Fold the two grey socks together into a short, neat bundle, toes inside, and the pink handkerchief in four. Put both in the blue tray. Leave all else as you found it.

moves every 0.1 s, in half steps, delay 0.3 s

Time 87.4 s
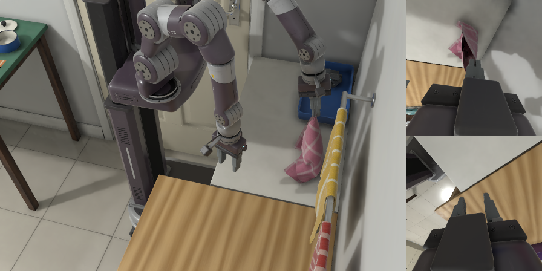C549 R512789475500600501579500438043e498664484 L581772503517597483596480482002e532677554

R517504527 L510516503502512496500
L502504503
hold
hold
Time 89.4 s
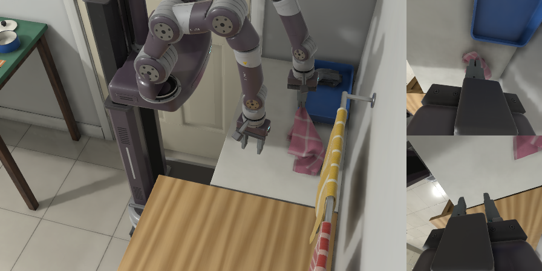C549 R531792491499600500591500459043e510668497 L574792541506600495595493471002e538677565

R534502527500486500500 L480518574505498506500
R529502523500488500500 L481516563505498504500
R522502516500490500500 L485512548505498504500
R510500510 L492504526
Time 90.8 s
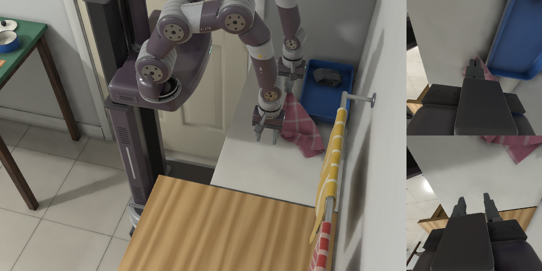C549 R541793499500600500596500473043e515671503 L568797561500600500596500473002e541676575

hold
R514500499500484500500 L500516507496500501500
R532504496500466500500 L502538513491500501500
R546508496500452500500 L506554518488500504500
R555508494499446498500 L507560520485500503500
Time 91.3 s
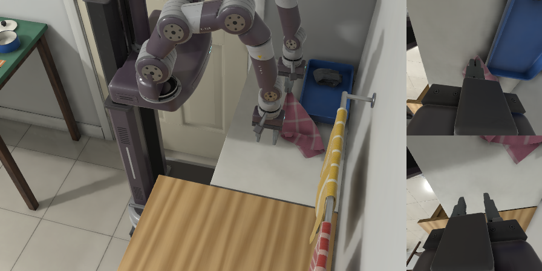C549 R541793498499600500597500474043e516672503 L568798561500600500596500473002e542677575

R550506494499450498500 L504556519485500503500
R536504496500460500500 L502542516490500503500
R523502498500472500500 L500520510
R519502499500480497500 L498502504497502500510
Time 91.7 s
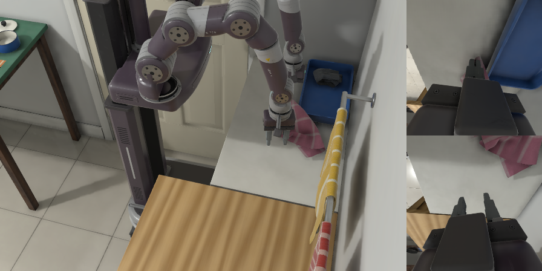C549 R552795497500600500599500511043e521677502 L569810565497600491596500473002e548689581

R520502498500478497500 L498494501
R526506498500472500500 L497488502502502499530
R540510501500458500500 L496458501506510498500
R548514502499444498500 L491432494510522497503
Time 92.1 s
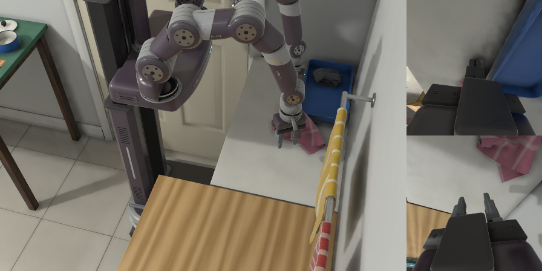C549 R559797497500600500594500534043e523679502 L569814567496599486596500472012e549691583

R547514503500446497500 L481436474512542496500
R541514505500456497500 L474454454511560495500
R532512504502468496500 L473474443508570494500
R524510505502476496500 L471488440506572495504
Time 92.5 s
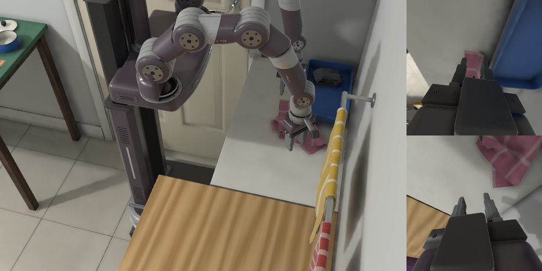C549 R567799497500600500578500562043e527686503 L568804566497600492592499461035e545681579

R519508506502482496500 L471494437505572496500
R514506505500486497500 L473498438503570498500
R510504503502490499500 L473504438502570499500
R507502503502492499500 L474508437503570500500
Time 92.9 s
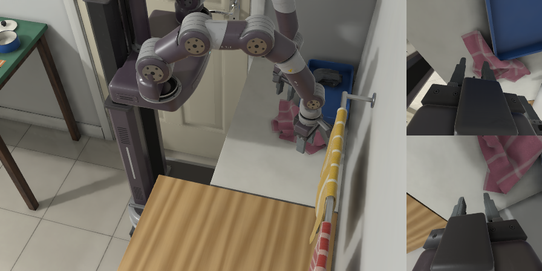C549 R574802498501600502562498579043e530691503 L563800553499600499560500420039e538678568

R504500502 L475510434503572500500
L475512439503568500503
L480512448502558499500
L483508460500544500500
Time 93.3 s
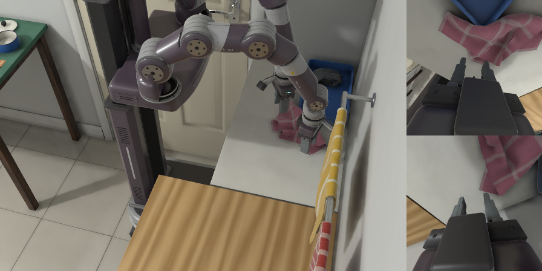C549 R577803499502600503555497583043e531693503 L558801539500600502510502400039e533682558

L489504478500524500500
hold
hold
hold
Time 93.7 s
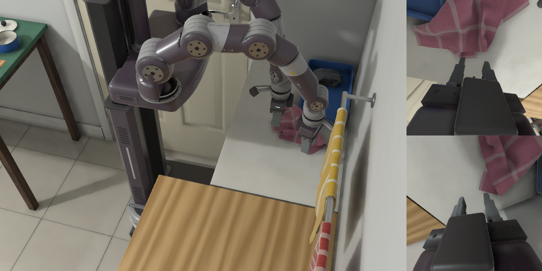C549 R577803499502600503556496583043e531693503 L554804528501600504470504405042e530685552

R505510511500498500500 L492510506498484501500
R511524519500496500500 L484524509500468500500
R514538522500496500500 L483538510500462500500
R512544521500496500500 L484544509499466498500
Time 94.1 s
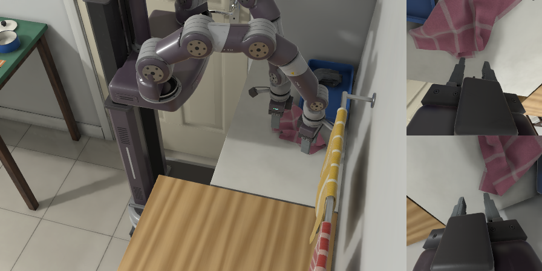C549 R577804500502600503555496583043e531694504 L553805529501600504473504404042e530686552

R508544514 L490544507499480498500
R502536506 L498536501
R498526501 L507526500
R498516501 L510516500500500500500
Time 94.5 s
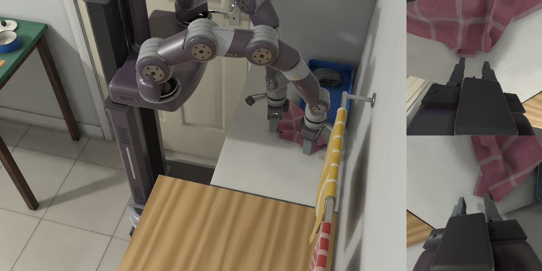C549 R580813504501600503553497585043e534704506 L550813530501600504496504400042e531693550

R498510501 L510510500
R498506501 L508506501
R500504503 L508506504
R502504506500500500492 L507506507500498500492
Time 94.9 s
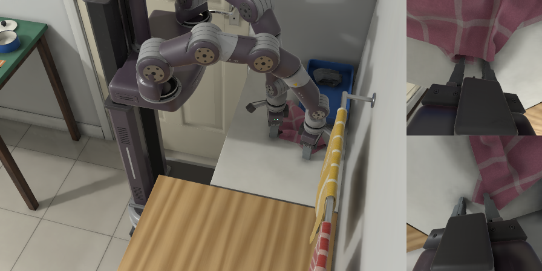C549 R580818504501600503553497585043e534708506 L552818530500600504497504400042e533697549

R505504511 L507504513
R508502514500500500486 L505504516502498499480
R510502517 L502504520
R506502515502500499490 L500504517502500499490
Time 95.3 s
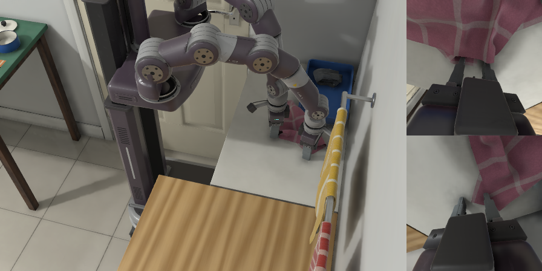C549 R580818504501600503553497585036e535708506 L552818530500600503496503400035e534697550

R502502513502500499490 L496504515502500499490
R501502509500500500494 L497504510500500500495
R501502504500500500494 L496504508500500500495
R500502503 L498504504
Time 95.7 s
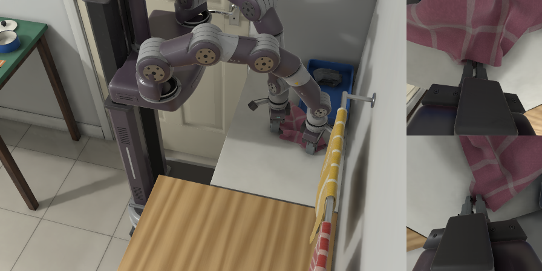C549 R582818507502600503553497585012e535709508 L553818533500600503497503400011e534696551

L498504504
hold
hold
hold
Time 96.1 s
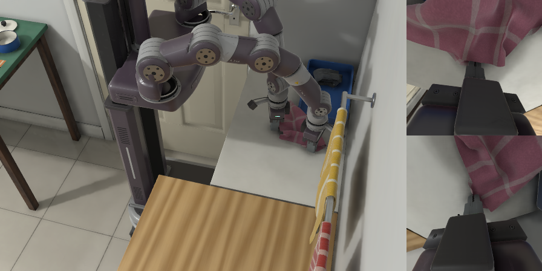C549 R583818508502600503553496585002e535709508 L553818534501600503497503400003e535696552

R494474505500518500500 L501476512503516500500
R491442509502536499500 L504444519503534500500
R489412513502552499500 L510412525502550499495
R483396517503564500500 L512396533503562498500
R481394521506568501500 L516396543504566499500
R476404525506570501500 L524406550504566499500
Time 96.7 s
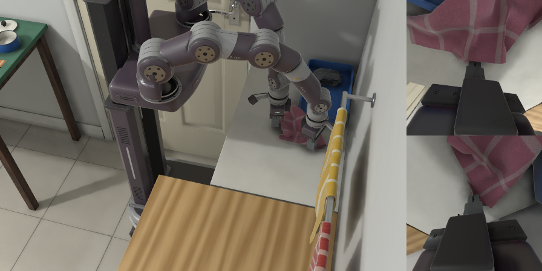C549 R582810509503600503567496574002e533698509 L554811537501600504480504402002e533686555

R474416529504570499500 L530418558506568498500
R474424532504570499500 L534426564506568498500
R469430535504572499500 L535430569503568498500
R467434536504572499500 L536432573503568498500
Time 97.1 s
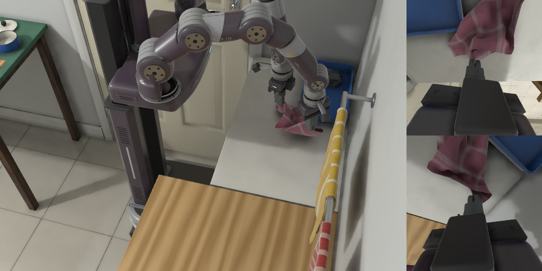C549 R577787514506600504597493525002e525679512 L560787548505600504431507428002e530669566

R467436536503570498500 L534436574504566495500
R467436536503570498500 L536436573504566495500
R467436536503570498500 L538436573502568496500
R467438536502568499500 L537438572502566496500
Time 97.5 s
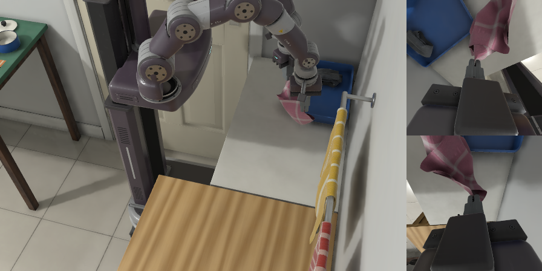C549 R571775520509600503597491478002e516666516 L567775561509600502407509464002e528658580

R472448530502558499500 L531448559502556496500
R479460522502546499500 L523460545503542498500
R488478511500526500500 L513476525502524499500
R494492502501508502500
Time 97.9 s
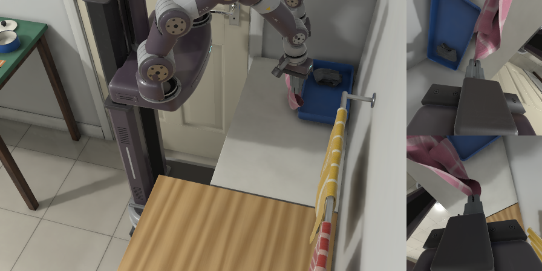C549 R565762528512599498574490434002e506657521 L575762576512599498401512512002e524651592

hold
hold
hold
L496498501
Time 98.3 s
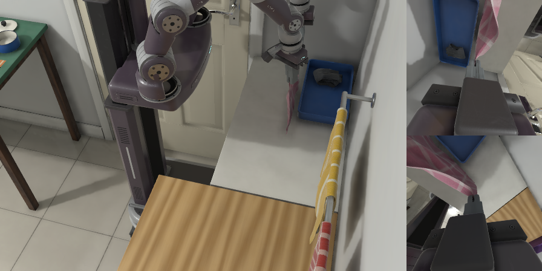C549 R563758530512599497562490422002e504656521 L577758581512599497405512527002e524650594

R496498501
hold
hold
hold
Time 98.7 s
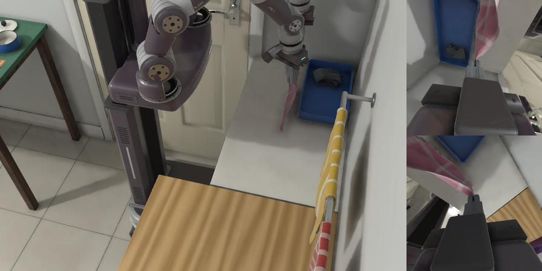C549 R563758530511599497562490422002e504656521 L577758581512599497405513527002e523650594

hold
hold
hold
hold
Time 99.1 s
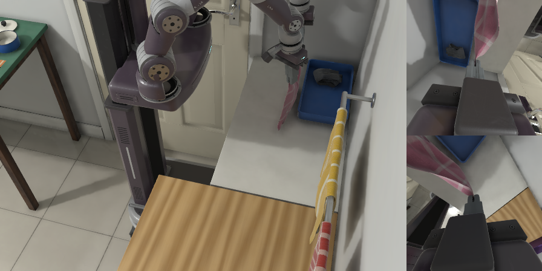C549 R563758530511599497562490422002e504656521 L577758581512599497404512527002e523650594

hold
hold
hold
hold
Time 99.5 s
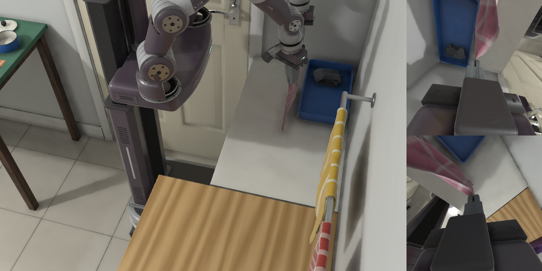C549 R563758530511599497562490422002e504656521 L577758581512599497405512527002e523650594

hold
hold
hold
hold
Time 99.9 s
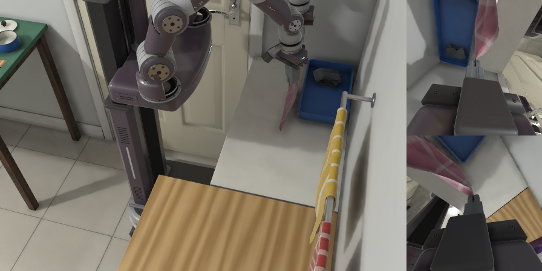C549 R563758530511599497562490422002e504656521 L577758581512599497404512527002e523650594

hold
hold
hold
hold
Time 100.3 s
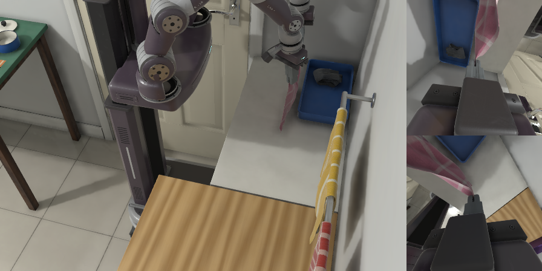C549 R563758530511599497562490422002e504656521 L577758581512599497405512527002e523650594

hold
hold
R492508496 L496512501
R485520493 L490528503
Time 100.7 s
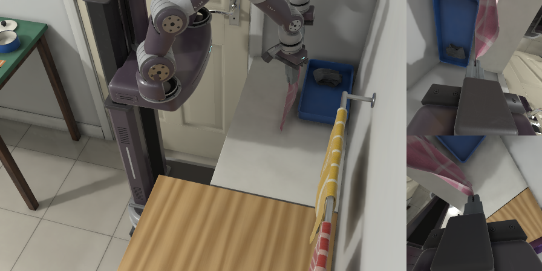C549 R563758530511599497562490422002e504656521 L577758581512599497404512527002e523650594

R468528496501500504500 L471536508502500506500
R449530505503500510500 L452538515504500512500
R435532513505500516500 L437536519505500516500
R431534518506500518500 L431536521506500518500
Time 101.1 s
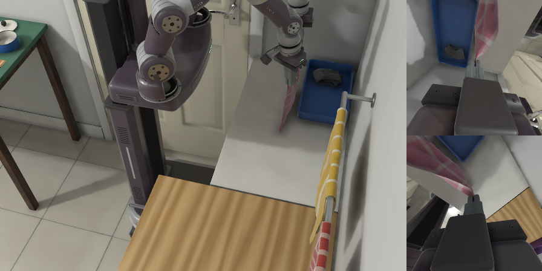C549 R559762529510599497562491422002e504656521 L575763582510599497404511527002e525652594

R432542519506500518500 L431542521506500518500
R437552519506500518500 L434552518505500516500
R440556519506500515500 L440556516505502516500
R440556516506500515500 L443556517505502516500
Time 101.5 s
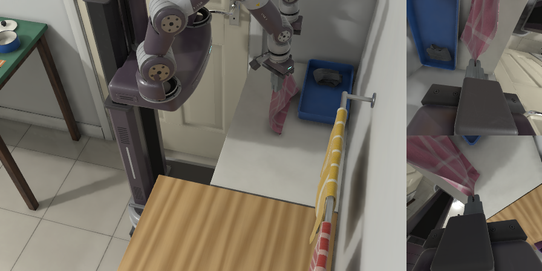C549 R547769532499600500563500422002e505658523 L562771586499600500404499527002e528654594

R439558517506500515500 L440556516503500515500
R443556517505500514500 L442554515503500515500
R451546514504502512500 L451544514504500512500e536536496
R463534510504502509500 L464534511501500509500
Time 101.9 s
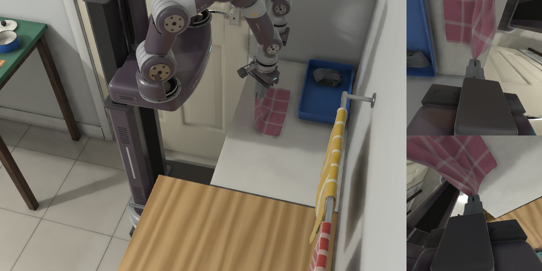C549 R534781536487599504562511422002e509664526 L549784589486599503405486527002e535662593

R481516504 L481518504
R493504500501500502500 L491504501
hold
R497498500
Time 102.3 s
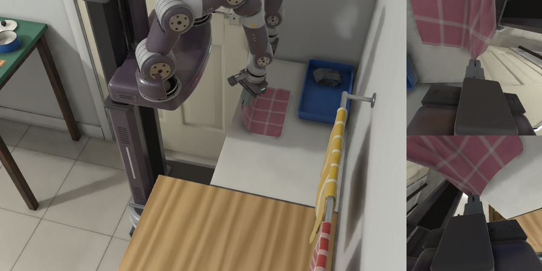C549 R525791538479598506560518422002e513670528 L540793592478597505406478527002e541668592

hold
hold
L499498498
R500500500 L499498496
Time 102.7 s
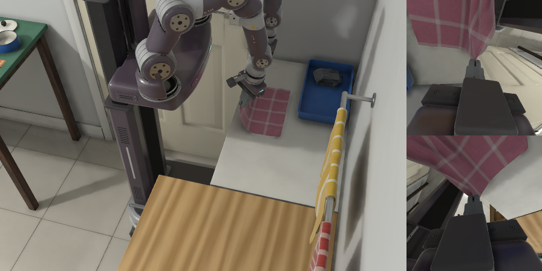C549 R524791538478597506560518422002e513670528 L540793592478598505406478527002e540668592

hold
R499498498
hold
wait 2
R517506490 L516504491501500502500
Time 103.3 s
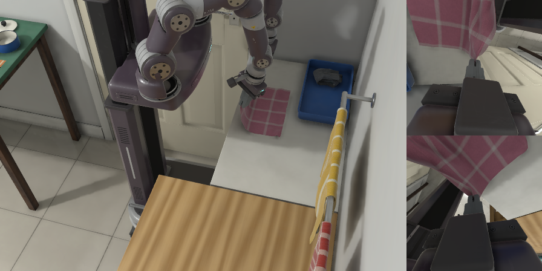C549 R525791538478597506560518422002e513670528 L540793592478598505406478527002e540668592

R536512479 L534510483
R556522469500500503500 L552518477502500503500
R567530466501500504500 L564524473502500503500
R568540471501500504500 L566534472502500503500
R563546474501502504500 L563542474502500503500
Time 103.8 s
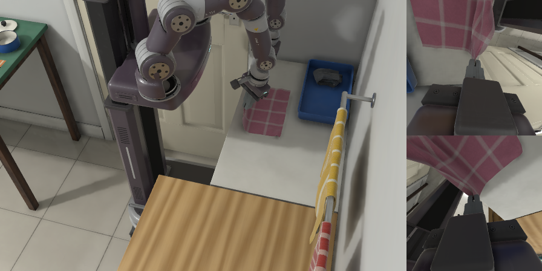C549 R530793536478597507560519422002e518674525 L545795589477597505407477527002e544672590

R559552479502502506500 L559548479502500506500
R554554483502502506500 L554548483502500506500
R542552487503502508500 L542548487503500508500
R529544492503502508500 L527542490503500508500
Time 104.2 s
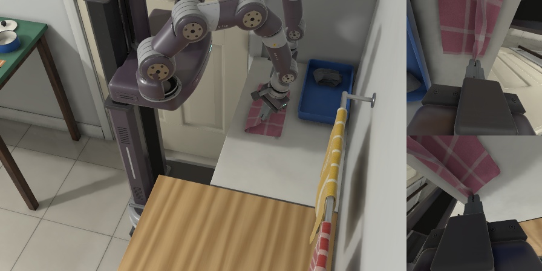C549 R545802530473596508558523422002e528689520 L560803584473596508408472526002e552685586

R516534495503500508500 L515534494503500508500
R509524499502500506500 L506522495502500506500
R504512499 L503510498
R502500496500502500506 L504498499500500500510
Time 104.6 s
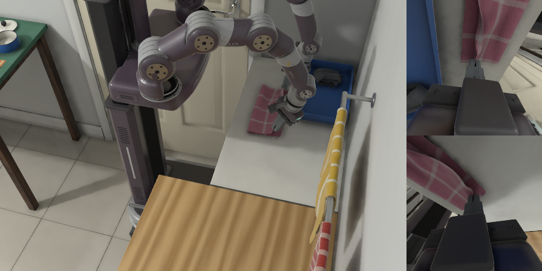C549 R554813528466594510556529422002e534704518 L569813581466594510410465526002e557699584

R503492490 L509492506500500500507
R503490480499500496517 L512490513499500498512
R496490468498498494500 L514492527498500494500
R489492458497498492500 L513492538499500491500
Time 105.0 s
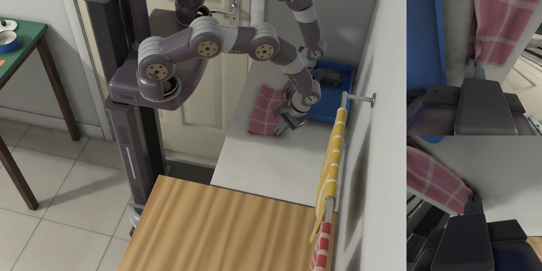C549 R556815527464593511554530422007e534706517 L570815581464593510411463525012e558701585

R489494461497498492500 L510494537499500491500
R489496471498498494500 L508494529498500494500
R493498483 L503496515
R498496494499500498500
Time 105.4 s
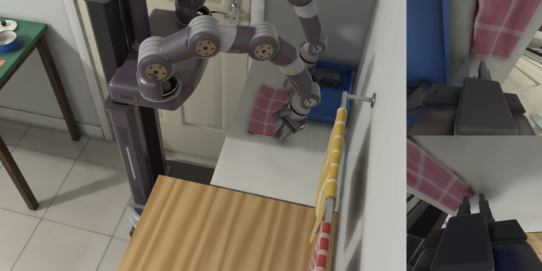C549 R555814519469595509557526422024e533702513 L574814588469595509409468526024e558698590

R497498500
hold
hold
hold
